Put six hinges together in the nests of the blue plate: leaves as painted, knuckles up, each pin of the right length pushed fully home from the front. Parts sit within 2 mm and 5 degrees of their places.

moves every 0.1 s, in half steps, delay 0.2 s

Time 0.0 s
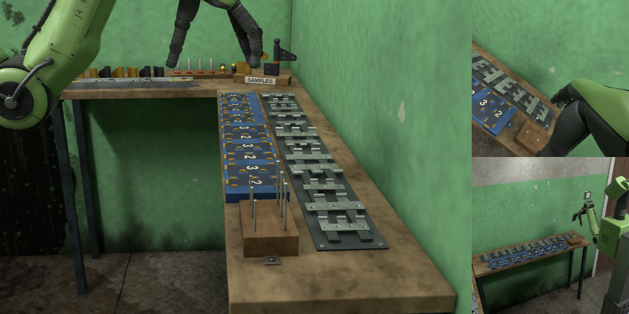C522 R487533432500600500599500513096t515488623i521606624m504606625r487607622e421543419

hold
Rm500498500
Ri498500500m500481499r500489501
Ri496500500m500456485r500458494
Ri495500500m502444462r502436467
Rm502457456r503448447
Ri498500500m502481468r502476456
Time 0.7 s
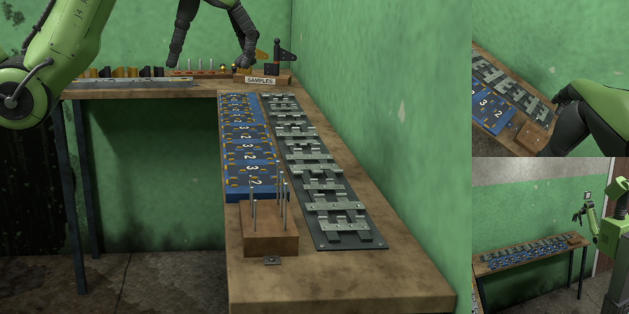C522 R487533432500600500599500513081t515488623i518606624m504563611r488565615e421543419

Rm501495486r501496478
Rm500499493r500499493
Rt500501500i499499500m500500495r500500495
R497506492500504500500t500509501i499491501
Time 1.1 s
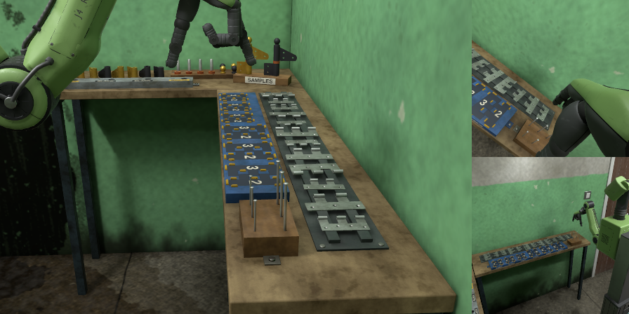C522 R487533432500600500599500513072t515488623i516605624m506543578r490540570e421543419

R494514477501512503500t500512501i500489501
R490526459503522504500t500514500i500485497
R486536441502532505500t500512494i500487490
R479548424503540506500t500513487i501485483
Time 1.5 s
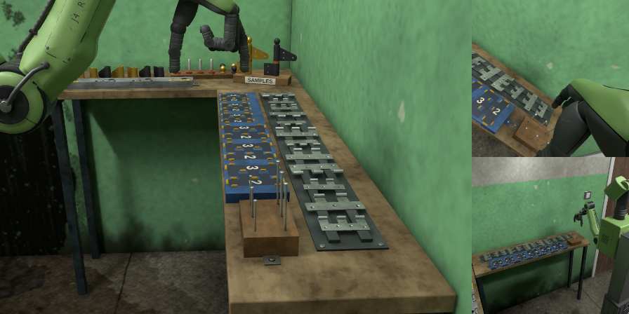C522 R486536427499600501600501504054t515500624i515593625m506544574r490540567e419545415

R474556412503548506500t500512484i501489486
R471560404502552505500t501510487i502490492
R470562401500552504500i500497498
R468564402501554503500i500496500
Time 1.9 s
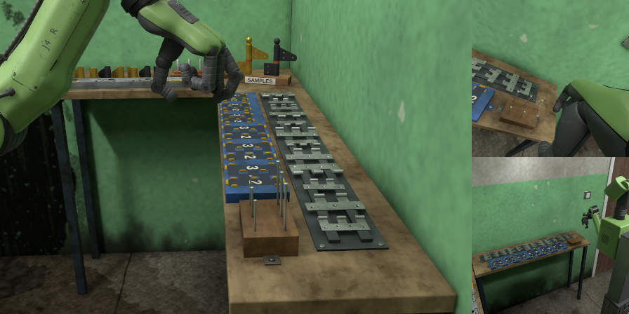C522 R480548409495600505595506470030t516515609i516576608m506544574r490540567e410551400

R467564404500554500500t500502500i500499500
R469564405500554500500t500504500i501496499m500500499r500500499
R469564405499554497500i500499500m501500500
R468566406499554497500i500496499m500500499
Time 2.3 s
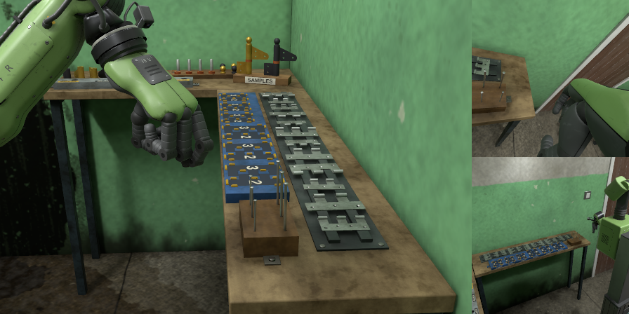C522 R473562388497600507575507434024t516519607i517572608m506544574r490540566e397554383

R467568408500554496500t501505499i501494498m500500497r500500497
R465568407498554495500t500499500i500499500m499500500r501500500
R464566409497554494500t500499500i499503501m500500501r500500501
R461564410497554492500
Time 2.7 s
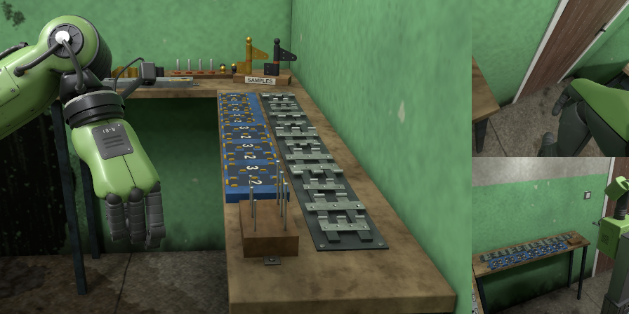C522 R466578368503600507543505410017t517524606i517567606m506544572r490540564e386552370

R459564411496554491500
R455562409494556490500i500501500
R452560410494556490500
R450556411492556489500
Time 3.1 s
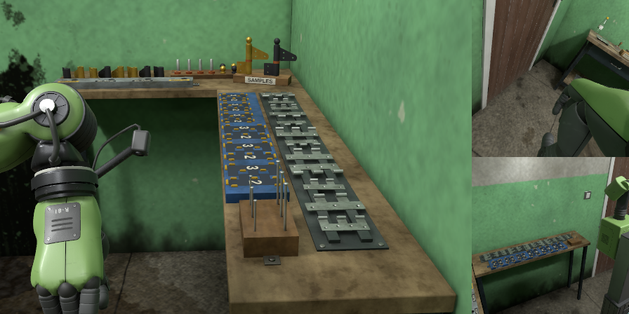C522 R458592348511599501503501400021t517521606i517572608m506544574r490540566e378550362

R448552410489556487500
R448544414489554487500
R449536421487550486500
R456526437488542489500
